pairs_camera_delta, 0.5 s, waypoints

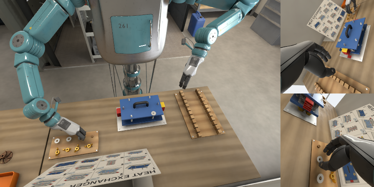R -303 200 699, -1 62 79, 92 31 -23, 32, tips 15 23 124, 24 70 125, 7 70 125. L 216 -55 708, -2 62 78, 43 -70 57, 32, tips 15 -23 124, 24 -70 125, 7 -70 125. Base. Camera 733, 2 -62 -79

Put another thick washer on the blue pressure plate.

R: position x=-1 y=+18 z=+24 grip=-17 thumb thumb_x=+0 thumb_y=+10 thumb_z=+0 index index_x=+0 index_y=-10 index_z=+0 middle middle_x=+0 middle_y=-5 middle_z=+0 | L: grip=-1 thumb thumb_x=+0 thumb_y=+0 thumb_z=+0 index index_x=+0 index_y=+1 index_z=+0 middle middle_x=+0 middle_y=+0 middle_z=+0 | base forward=+0 left=+0 turn_left=+0.0
